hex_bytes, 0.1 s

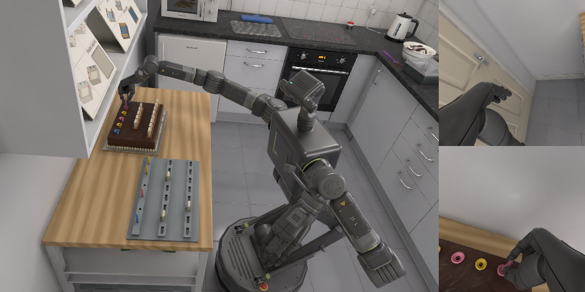R -348 879 1324, -8 97 -23, -98 -4 17, 1, tips 15 35 124, 16 57 126, 7 45 63, -10 42 56, -22 41 51. L 253 741 492, 0 100 1, 75 0 66, 96, tips 15 12 123, 21 -106 124, 4 -106 125, -13 -107 122, -28 -104 102. Base. Camera 999, 8 64 76, 99 -12 0

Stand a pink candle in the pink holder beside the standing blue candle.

800800800800800800E8B8007D480080083C8008007FF81A8037F181C7FA80081B800800800800800800000800800800800800800800800800800800800800800800800800800
